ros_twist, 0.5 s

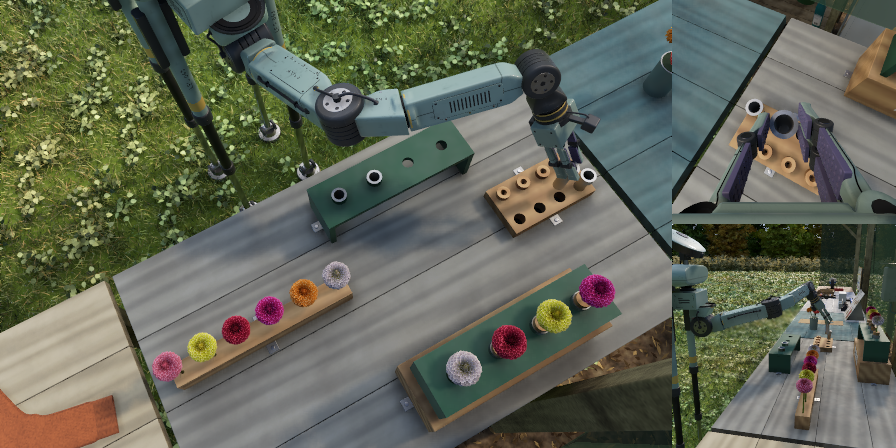R 915 345 184, 56 16 -81, 28 -96 0, 34. Base. Camera 1048 -328 1212, -31 19 -93, 63 78 -5

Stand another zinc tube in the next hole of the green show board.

twist: {linear: {x: -0.174, y: -0.150, z: 0.061}, angular: {x: 0.00, y: 0.00, z: 0.00}}
gripper: {position: 0.024}
cmd_vel: {linear: {x: 0.000, y: 0.000}, angular: {z: 0.000}}
